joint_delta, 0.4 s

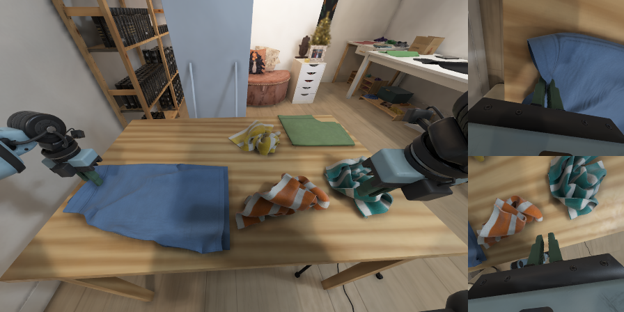R joints 148 75 -94 140 -85 93 72, 389 -309 440, 25 -3 -97, -13 -99 0, 11. L joints 119 56 -89 79 -90 87 19, 584 409 309, 0 -4 -100, -6 -100 4, 7. Torso joints 311. Base. Head -6 43. Camera 226 -8 717, 73 -7 -68, -10 -100 0

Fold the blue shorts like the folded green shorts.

R500500500500500500499500 L544490522522514561534499 B500500500
